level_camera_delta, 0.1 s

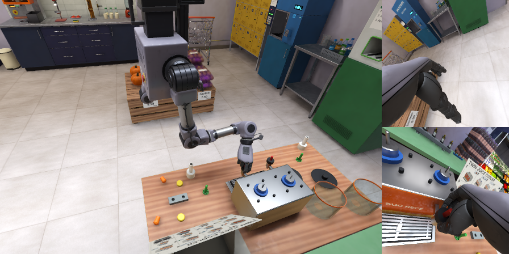R 327 838 669, 1 100 0, -10 0 -100, 33, tips 14 22 124, 23 70 126, 5 69 125, -12 43 56, -28 40 51. L 73 745 1313, 0 100 0, -65 0 -76, 96, tips 15 12 123, 26 -105 124, 5 -106 125, -16 -106 122, -40 -102 103. Base. Camera 1038, 2 64 77, 100 -3 0

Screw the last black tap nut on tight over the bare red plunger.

R501499500499514501485t502515497i499493499m500494497r500500500l500500500 L500500500500500500500 B500500500
